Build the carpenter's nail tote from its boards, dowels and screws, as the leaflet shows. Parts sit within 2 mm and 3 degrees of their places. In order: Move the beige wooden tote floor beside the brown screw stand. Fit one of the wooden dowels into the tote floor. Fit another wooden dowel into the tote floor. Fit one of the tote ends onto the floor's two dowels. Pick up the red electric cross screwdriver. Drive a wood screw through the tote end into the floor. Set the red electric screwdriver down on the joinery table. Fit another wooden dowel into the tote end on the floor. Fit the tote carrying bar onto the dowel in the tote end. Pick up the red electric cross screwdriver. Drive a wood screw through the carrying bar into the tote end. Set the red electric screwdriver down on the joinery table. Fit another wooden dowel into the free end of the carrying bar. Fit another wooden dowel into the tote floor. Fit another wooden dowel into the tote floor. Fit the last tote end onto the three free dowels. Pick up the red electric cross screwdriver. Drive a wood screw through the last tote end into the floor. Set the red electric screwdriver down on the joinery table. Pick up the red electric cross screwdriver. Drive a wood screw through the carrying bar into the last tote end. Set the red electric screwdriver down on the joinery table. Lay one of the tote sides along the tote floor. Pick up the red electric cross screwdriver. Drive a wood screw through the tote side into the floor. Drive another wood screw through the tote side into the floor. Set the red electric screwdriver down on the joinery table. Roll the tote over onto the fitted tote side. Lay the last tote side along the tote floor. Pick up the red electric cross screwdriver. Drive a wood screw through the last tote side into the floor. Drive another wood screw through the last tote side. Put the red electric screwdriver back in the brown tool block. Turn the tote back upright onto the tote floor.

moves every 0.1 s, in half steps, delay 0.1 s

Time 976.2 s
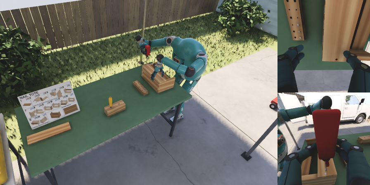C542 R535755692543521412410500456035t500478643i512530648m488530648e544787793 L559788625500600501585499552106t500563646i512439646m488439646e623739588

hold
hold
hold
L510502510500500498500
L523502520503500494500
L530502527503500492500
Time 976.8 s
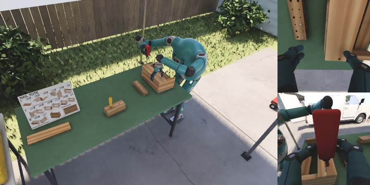C542 R535755692543521412410500456035t500478643i512530648m488530648e544787793 L560788626501600501585499552106t500563646i512439646m488439646e623739588

L532504528503500492500e504496499
L530508527503500492500
L525514522503500494500
L514524515503500496500
L505526505
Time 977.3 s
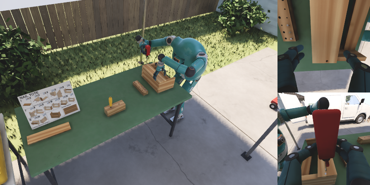C542 R535755692543521412410500456035t500478643i512530648m488530648e545787793 L567791633507600504585492552106t500563646i512439646m488439646e624740587

L502528500
L500526500
Rt500538476 L500516500
hold
hold
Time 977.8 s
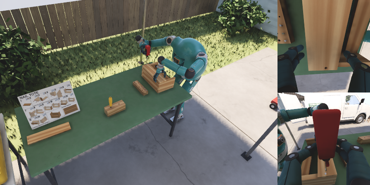C542 R535755692543521412410500456035t500478642i512530648m488530648e545787793 L568797633507600504585492552106t500563646i512439646m488439646e624743587

Lt500495500i500505500m500505500
Lt500487500i500513500m500512500
Lm500513500
Li500512500m500512500
Lt500496499i500505500m500505500
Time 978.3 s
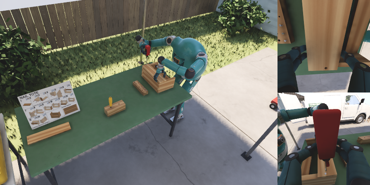C542 R535755692543521412410500456035t500479642i512530648m488530648e545787793 L568797633507600504585492552084t500551646i512450646m488450646e624743587

Lt500505500i500502500m500502500
Lt500497501i500507500m500507500
Lt500488501i500513500m500513500
Lt500481500i500518499m500518499
hold
Lt500478498i500522498m500522498
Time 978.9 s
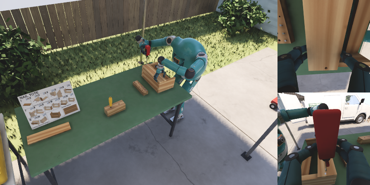C542 R535755692543521412410500456035t500479642i512530648m488530648e545787793 L567797633507600504585492552079t500550646i512454647m488454647e624743587

hold
hold
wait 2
Lt500488500i500510500m500510500
Lt500499500i500499500m500499500
Lt500501500i500498500m500498500
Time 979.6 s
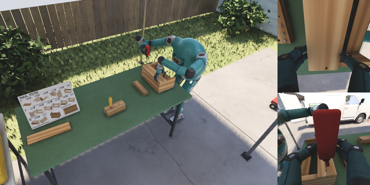C542 R535755692543521412410500456035t500479642i512530648m488530648e545787793 L568797633507600504585492552079t500551646i512455647m488455647e624743587

Lt500502500i500497500m500497500
Lt500503500i500497500m500497500
Lt500507500i500491500m500491500
Lt500513499i500487500m500487500
Lt500508500
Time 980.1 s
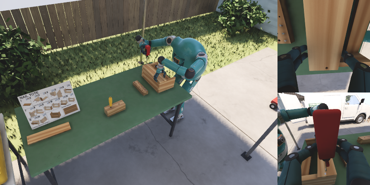C542 R535755692543521412410500456035t500479642i512530648m488530648e545787793 L568797633507600504585492552098t500560646i512445647m488445647e624743587

Rt500538475 Lt500503500
hold
hold
L500500500
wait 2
L500484500
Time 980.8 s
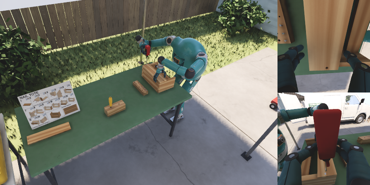C542 R535755692543521412410500456035t500479642i512531648m488531648e545787793 L568797633507600504585492552107t500563646i512439647m488439647e624743587

L498468498
L491462492500500502500
L482468485497500504500
L474478475497500506500
L469490470497500508500
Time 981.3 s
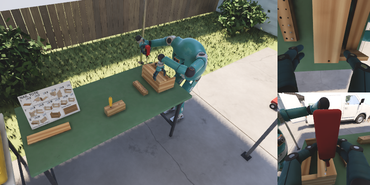C542 R535755692543521412410500456035t500479642i512531648m488531648e545787793 L564789629505600503585495552107t500563646i512439647m488439647e623739588

L469496470497500508500
L474498475497500508500
L484500485
L495500495498500502500
hold
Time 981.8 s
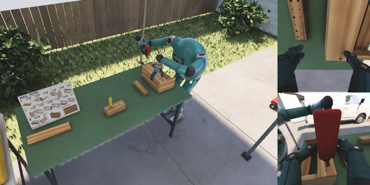C542 R535755692543521412410500456035t500479642i512531648m488531648e545787793 L558788624500600500585500552107t500563646i512439647m488439647e623739588

hold
hold
R500480500 L500482500
R500458498 L505464497502500500500
R498444486 L519456483507500507500
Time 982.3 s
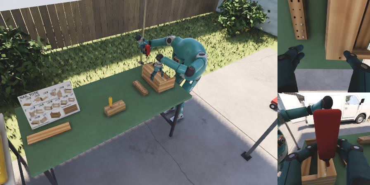C542 R535751692543521412410500456035t500479642i512531648m488531648e543784793 L559784624500600501585500552107t500563646i512439647m488439647e623737588

R497446469 L536462466514498513500e566488460
R494460438498500502500 L551472450521498518500e598496448
R491478411498502502500 L561480441525498520500e619504447
R487496396 L563484438527498521500
R487510396 L563484440527498523500
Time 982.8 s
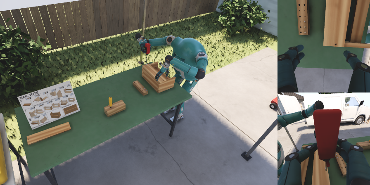C542 R533743674543521412410500456035t500479642i512531648m488531648e533778778 L572777612483597519584504554107t500563646i512439647m488439647e650737576

R487524400500502502500 L563482440527498523500
R488536405 L563484440527498521500
R490548407 L563486442527498521500
R489556411 L558486443525498520500
R490564417500502502500 L546488455517498517500
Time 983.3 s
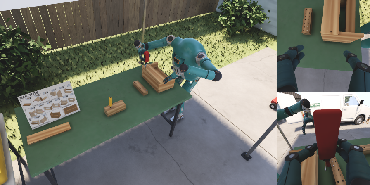C542 R530753648542521412410499456035t500479642i512531648m488531648e530781758 L588772596463584540581508557107t500563646i512439647m488439647e683735575

R491570423 L532490469512498510500
R490572427 L515496484507498505500
R491572432500502500500
R493566444
R497556461500502502500
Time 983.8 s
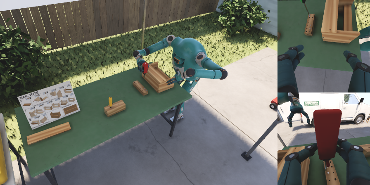C542 R528772628541521411410498457035t500479642i512531648m488531648e534788743 L592771592458579544580509559107t500563646i512439647m488439647e690733577

R499546482e510514490
R501538496e506514501
R500522502e503508505
hold
hold
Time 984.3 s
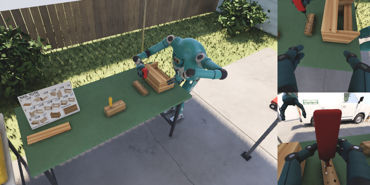C542 R528780626541521411409498458035t500479642i512531648m488531648e536791742 L592771592458580544580509559107t500563646i512439647m488439647e690733577

L502500500
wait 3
R500496500
L502500502
hold
hold
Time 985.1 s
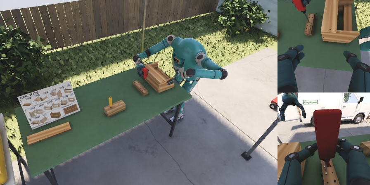C542 R528780626541521411409498458035t500479642i512531648m488531648e536791742 L593771592458580544580509559107t500563646i512439647m488439647e690733577

L500500500
R500504502
R500512502
R500518502
R500518502498500500500
R500516502
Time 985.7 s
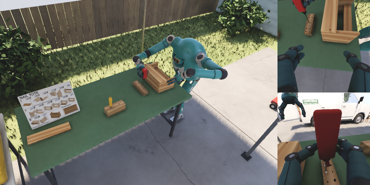C542 R528783626541521411409498458035t500479642i512531648m488531648e537793742 L593771592458580544580509559107t500563646i512439647m488439647e690733577

R500510500
R500504498
R503504496
R502504498
R500506500
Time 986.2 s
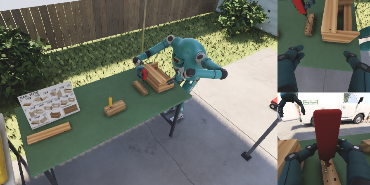C542 R528785626541520411409497458035t500479642i512531648m488531648e538794742 L593771592458580544580509559107t500563646i512439647m488439647e690733577

R500506500
R500508500
R500510500
hold
hold
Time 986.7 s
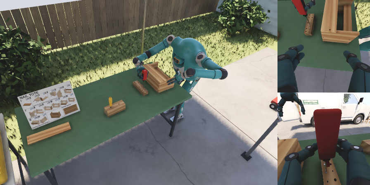C542 R528786626541520411409497458035t500479642i512531648m488531648e538794742 L593771593458580544580509559107t500563646i512439647m488439647e690733577

hold
hold
hold
R500504502
R500494502
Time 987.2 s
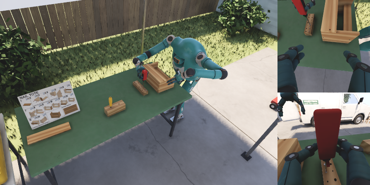C542 R528786626541520411409497458035t500479642i512531648m488531648e538794742 L593771593458580544580509559107t500563646i512439647m488439647e690733577

R500484500
R500472500
R500468500500500500500
R500470500
R500470500
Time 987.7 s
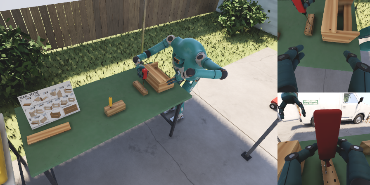C542 R528781626541520411409498458035t500479642i512531648m488531648e537792742 L593771592458580544580509559107t500563646i512439647m488439647e690733577

R500468500
R500468500
R500468500
R500470500
R500480500
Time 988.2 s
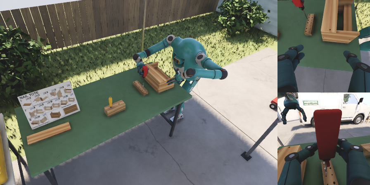C542 R528773626541520411409498458035t500479642i512531648m488531648e535788741 L593771592458580544580509559107t500563646i512439647m488439647e690733577

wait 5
R500500500
hold
hold
hold
R512482500 L508500487
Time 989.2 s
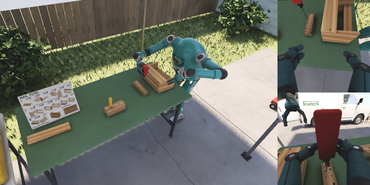C542 R528772626541520411409498458035t500479642i512531648m488531648e534787741 L593771592458580544580509559107t500563646i512439647m488439647e690733577

R524464500 L519500471
R541442499 L533500451
R553428499 L541500438
R561416498e481460503 L547500429
R565418499e480456499 L547500425
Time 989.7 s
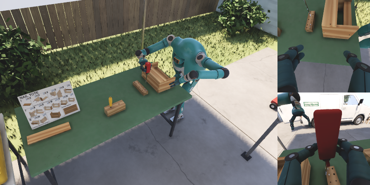C542 R538759626541520411409498458035t500479642i512531648m488531648e531781742 L600771581458579544580509559107t500563646i512439647m488439647e696730579

R571422500 L547500429
R579430499 L543502436
R587442499 L533500451
R594456498 L522500467
R596476498 L511500484
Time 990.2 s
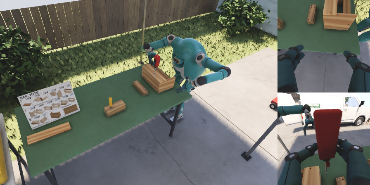C542 R559741626541521411409498458035t500479642i512531648m488531648e528771738 L611771565458579544580509559107t500563646i512439647m488439647e697729580

R591492499498500500500
R573500500
R549502500
R524500500 L498500500
hold
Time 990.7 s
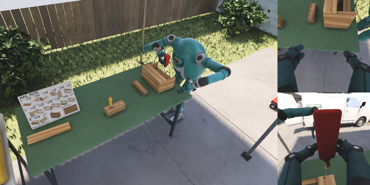C542 R578739626540520411409497458035t500479642i512531648m488531648e529771734 L612771563459580544580509559107t500563646i512439647m488439647e697730580

hold
hold
R500514500
R500530498
R502536498
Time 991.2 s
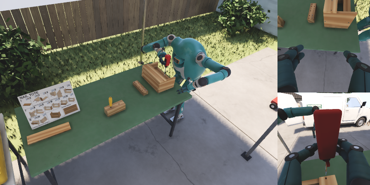C542 R578742626541520411409498458035t500479642i512531648m488531648e529773735 L612771563458580544580509559107t500563646i512439647m488439647e697730580

R502532500
R502518502
R500506502
R500498500
R500498500502500500500
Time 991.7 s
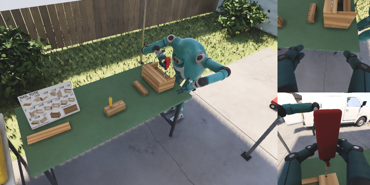C542 R579747626541520411409497458035t500479642i512531648m488531648e530776736 L612771563458580544580509559107t500563646i512439647m488439647e697730580

R500498500
hold
R500500500
R500506502
R500512502
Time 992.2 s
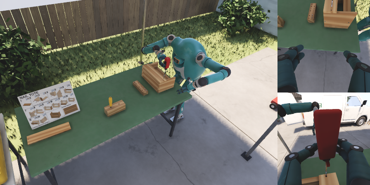C542 R579747626541521411409498458035t500479642i512531648m488531648e530776736 L612771563458580544580509559107t500563646i512439647m488439647e697730580

R499516504
R499514504
R500512502
R500508498
R502506498
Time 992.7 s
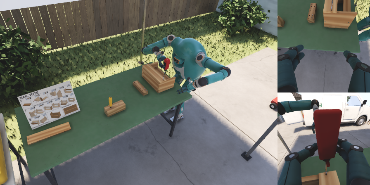C542 R578751626541521411409498458035t500479642i512531648m488531648e531778737 L612771563459580544580509559107t500563646i512439647m488439647e697730580

R500504498
R500504500
R500504500
R500504500
R500504500
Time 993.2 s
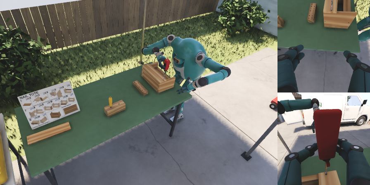C542 R579753626541521411409498458035t500479642i512531648m488531648e531779738 L612771563459580544580509559107t500563646i512439647m488439647e697730580

hold
hold
hold
hold
R500502502
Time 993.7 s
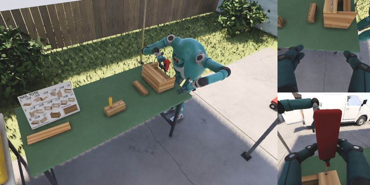C542 R578753626541521411409498458035t500479642i512531648m488531648e531780738 L612771563459580544580509559107t500563646i512439647m488439647e697730580

R500506502
R500508500
hold
R500504500
R500504500
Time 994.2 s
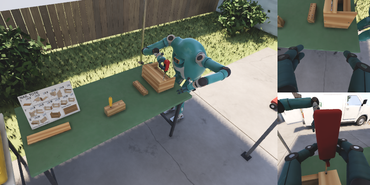C542 R578755626541521411409498458035t500479642i512531648m488531648e531781738 L612771563458580544580509559107t500563646i512439647m488439647e697730580

hold
hold
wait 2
R500500502498500500500
R500498502
R500498500
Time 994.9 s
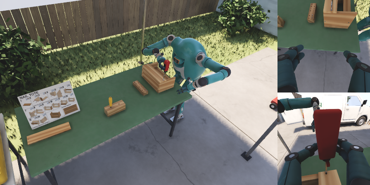C542 R578755626541520411409498458035t500479642i512531648m488531648e532782739 L612771563459580544580509559107t500563646i512439647m488439647e697730580

hold
R500500500
hold
R500502500
R500504500
hold
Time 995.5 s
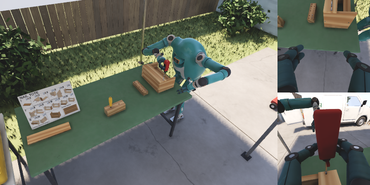C542 R578755626541519411409497458035t500479642i512531648m488531648e532782739 L612771563458580544580509559107t500563646i512439647m488439647e697730580

R500506500
R500508500
Ri500464487m500463487
R500508500 L500500500
hold
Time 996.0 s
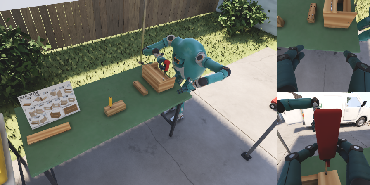C542 R579755626541519411409497458034t500480641i512531648m488532648e532782739 L612771563459580544580509559107t500563646i512439647m488439647e697730580

hold
hold
Ri500462486m500461486
R498510500
hold
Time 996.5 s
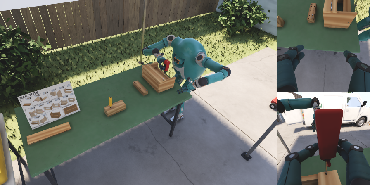C542 R579755626541519411409497458034t500481641i512532648m488532648e532782739 L612771563459580544580509559107t500563646i512439647m488439647e697730580

hold
hold
hold
hold
hold
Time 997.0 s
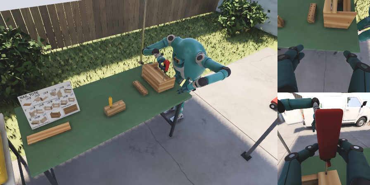C542 R579755626541519411409497458034t500481641i512532648m488532648e532782739 L612771563458580544580509559107t500563646i512439647m488439647e697730580

hold
hold
R500510498
hold
hold
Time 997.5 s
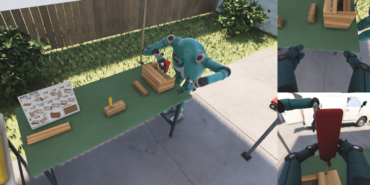C542 R579755626541519411409497458034t500481641i512532648m488532648e532782739 L612771563458580544580509559107t500563646i512439647m488439647e697730580

R498510500
hold
hold
hold
hold
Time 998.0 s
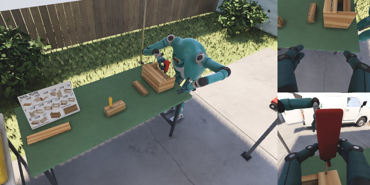C542 R579756626541519411409497458034t500481641i512532648m488532648e532782739 L612771563458580544580509559107t500563646i512439647m488439647e697730580

Rt500535478i500461485m500460485
hold
hold
hold
hold
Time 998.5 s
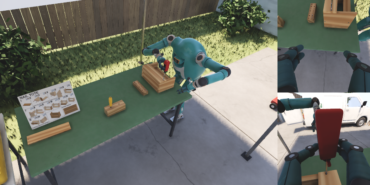C542 R579756626541519411409497458034t500481641i512532648m488532648e532782739 L612771563458580544580509559107t500563646i512439647m488439647e697730580

hold
hold
hold
hold
hold
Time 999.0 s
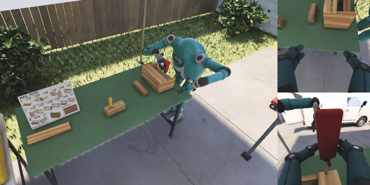C542 R579756626541519411409497458034t500481641i512532648m488532648e532782739 L612771563458580544580509559107t500563646i512439647m488439647e697730580

hold
hold
hold
R498506500
hold
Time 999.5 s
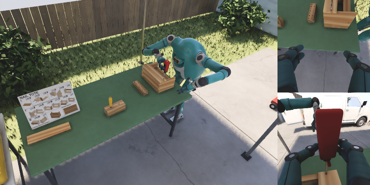C542 R579756626541519411409497458034t500481641i512532648m488532648e532782739 L612771563458580544580509559107t500563646i512439647m488439647e697730580

R500504500
hold
R500502498
hold
hold
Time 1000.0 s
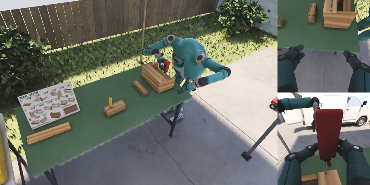C542 R579756626541520411409497458034t500481641i512532648m488532648e532782739 L612771563458580544580509559107t500563646i512439647m488439647e697730580

hold
R498502500
R498500500502500498500
hold
R498498500
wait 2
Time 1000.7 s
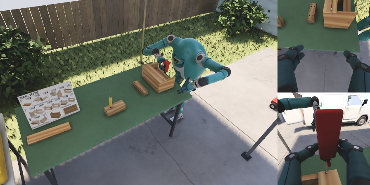C542 R578756626541520411409498458034t500481641i512532648m488532648e532781739 L612771563458580544580509559107t500563646i512439647m488439647e697730580

R500500500
R500502500
hold
R500504500
R500506500t500535479
hold
R500508500
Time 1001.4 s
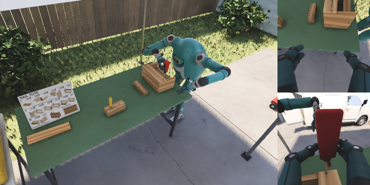C542 R578756626541520411409498458034t500481641i512532648m488532648e532782739 L612771563458580544580509559107t500563646i512439647m488439647e697730580

hold
R500510500
R498510502
hold
R500510502
hold
